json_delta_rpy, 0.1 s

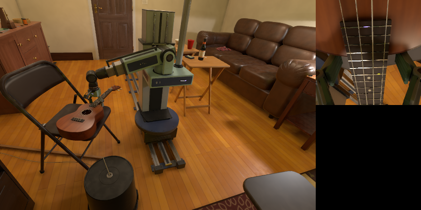R 76 -518 500, 0 0 -100, -51 -86 0, 80. Base. Camera 1111 -407 1165, -78 29 -55, 30 95 7

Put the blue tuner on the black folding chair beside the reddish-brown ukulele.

{"arm": {"position": {"x": 0.0, "y": -0.1, "z": 18.2}}}
